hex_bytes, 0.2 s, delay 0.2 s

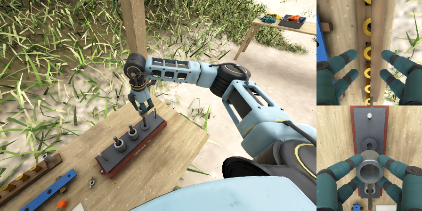R -75 430 340, 0 100 0, 73 1 -69, 20, tips 20 -17 130, 19 20 131, -19 19 131, -19 -17 130. L -698 563 9, 0 100 0, -72 0 69, 36, tips 18 26 131, 19 -26 131, -19 -26 131, -19 26 131. Base. Camera 676, 0 77 64, 100 0 0

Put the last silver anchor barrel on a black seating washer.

8057FA9668087F8800F39800800800800800800800800800800800800800800800800800800AD9800800800800800800800800800800800800800800800
